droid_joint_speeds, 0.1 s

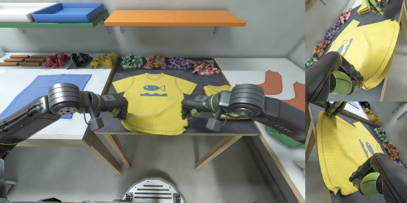R joints 54 59 -51 138 -116 71 -153, 370 -129 70, 6 5 -100, 70 71 8, 0, tips 14 50 121, 22 51 126, 4 47 124, -12 51 122, -28 53 109. L joints 46 55 -42 139 63 -77 25, 368 127 68, 6 -5 -100, -71 70 -8, 0, tips 13 -39 125, 22 -48 125, 2 -49 125, -12 -47 122, -27 -49 109. Torso joints 326. Base. Camera 99 1 472, 66 1 -75, 2 -100 0

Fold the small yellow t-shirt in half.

[0.00, 0.00, 0.00, 0.00, 0.00, 0.00, 0.00, 1.00, 0.001, -0.010, -0.002, 0.002, 0.010, 0.000, -0.010, -0.001, 0.000, 0.000, 0.000, 0.000, 0.000, 0.000, 0.000, 0.00, 0.00, 0.00, 0.00, 0.00, 0.00, 0.00, 1.00, 0.000, 0.000, 0.000, 0.000, 0.000, 0.000, 0.000, 0.000, 0.000, 0.000, 0.000, 0.000, 0.000, 0.000, 0.000, 0.000, 0.000, 0.000, 0.00]
